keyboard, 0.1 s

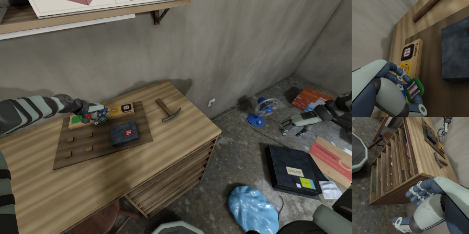R 484 500 354, 2 100 -4, -98 3 18, 42, tips 13 12 104, 18 66 105, 3 66 105, -11 67 102. L -356 534 464, -1 100 -1, -45 -1 -89, 18, tips 14 -18 91, 14 -59 92, 5 -37 53, -8 -36 47. Base. Head -8 48. Camera 590, 0 74 67, 100 0 0

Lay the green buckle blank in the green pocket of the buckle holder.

L> a18 w3 q6 x15
